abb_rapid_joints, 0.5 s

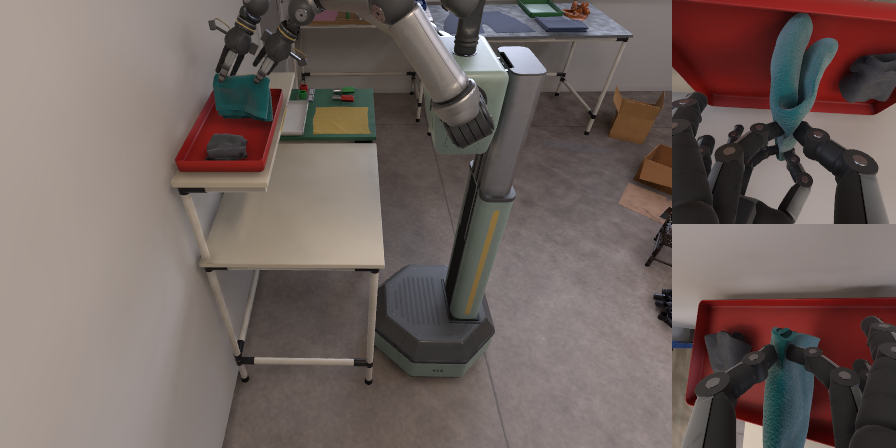R joints 122 9 -102 51 -68 19 -134, 766 -23 498, 51 29 -81, 16 -96 -25, 4, tips 0 -14 144, 23 78 145, 0 7 145, -23 77 145. L joints 146 -3 -125 83 -57 21 86, 657 -25 495, 62 2 -78, -1 100 2, 4, tips 0 17 143, 23 -78 145, 0 -5 146, -23 -78 145. Torso joints 768. Base. Camera 367 1243 1039, 4 -74 -67, -100 -3 -2
T_ROB_R: MoveAbsJ [121.8,8.5,-102.4,51.3,-67.6,19.4,-133.9], vmax, fine, tool0;
T_ROB_R: g_MoveTo 3.6;
T_ROB_R: Set_thumb [0.0,-14.0,144.0];
T_ROB_R: Set_index [23.0,77.9,144.8];
T_ROB_R: Set_middle [0.0,7.4,144.7];
T_ROB_R: Set_ring [-23.0,77.3,145.0];
T_ROB_L: MoveAbsJ [146.5,-2.5,-125.1,83.4,-57.4,21.4,86.3], vmax, fine, tool0;
T_ROB_L: g_MoveTo 3.8;
T_ROB_L: Set_thumb [0.0,16.9,143.1];
T_ROB_L: Set_index [23.0,-77.6,145.0];
T_ROB_L: Set_middle [0.0,-4.6,146.3];
T_ROB_L: Set_ring [-23.0,-78.0,145.2];
Set_torso [767.8];
Set_base [0.0,0.0,0.0];

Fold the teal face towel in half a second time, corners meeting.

T_ROB_R: MoveAbsJ [134.1,10.7,-108.8,67.6,-70.7,38.0,-117.7], vmax, fine, tool0;
T_ROB_R: g_MoveTo 0.0;
T_ROB_R: Set_thumb [0.0,7.4,133.1];
T_ROB_R: Set_index [23.0,78.5,144.7];
T_ROB_R: Set_middle [0.0,-23.5,125.1];
T_ROB_R: Set_ring [-23.0,78.1,144.9];
T_ROB_L: MoveAbsJ [153.6,5.1,-115.9,93.0,-67.8,37.9,86.0], vmax, fine, tool0;
T_ROB_L: g_MoveTo 0.0;
T_ROB_L: Set_thumb [0.0,-3.0,133.7];
T_ROB_L: Set_index [23.0,-77.4,145.1];
T_ROB_L: Set_middle [0.0,29.7,121.3];
T_ROB_L: Set_ring [-23.0,-78.2,145.3];
Set_torso [766.7];
Set_base [0.0,-0.1,0.0];
